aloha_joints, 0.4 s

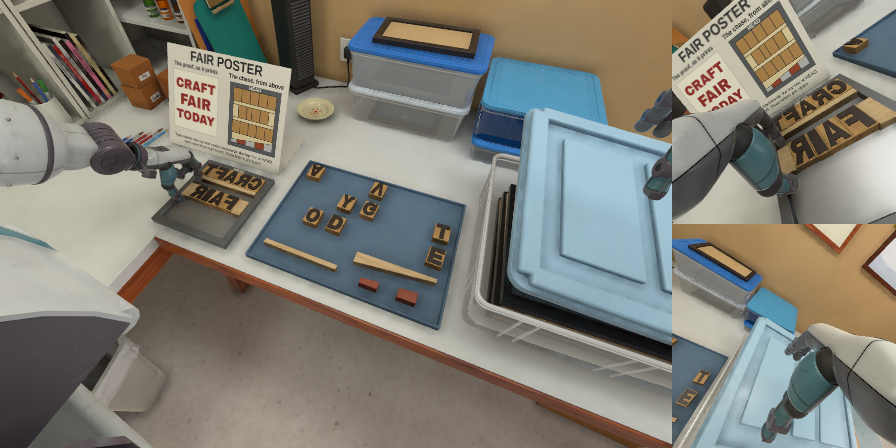R joints 92 49 -54 124 58 -99 60, 652 -168 1198, 0 0 -100, 100 0 0, 119, tips 21 -14 152, 30 130 154, 6 130 155. L joints 83 97 -102 98 66 -14 28, 492 712 822, 2 0 -100, -99 -13 -2, 37, tips 21 -18 153, 21 -97 155, 9 -55 87. Torso joints 504. Camera 165 37 1464, 52 30 -80, 50 -87 0
[1.452, 1.698, -1.781, 1.714, 1.156, -0.253, 0.484, 0.31, 0.021, -0.018, 0.153, 0.021, -0.097, 0.155, 0.009, -0.055, 0.087, 1.606, 0.862, -0.935, 2.159, 1.009, -1.735, 1.054, 1.00, 0.021, -0.014, 0.152, 0.030, 0.130, 0.154, 0.006, 0.130, 0.155, 0.504]

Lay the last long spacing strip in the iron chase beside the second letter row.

[1.560, 1.758, -1.800, 1.870, 1.000, -0.388, 0.642, 0.31, 0.021, -0.018, 0.153, 0.021, -0.097, 0.155, 0.009, -0.054, 0.092, 1.600, 0.862, -0.939, 2.157, 1.006, -1.731, 1.054, 1.00, 0.021, -0.014, 0.152, 0.030, 0.130, 0.154, 0.006, 0.130, 0.155, 0.505]
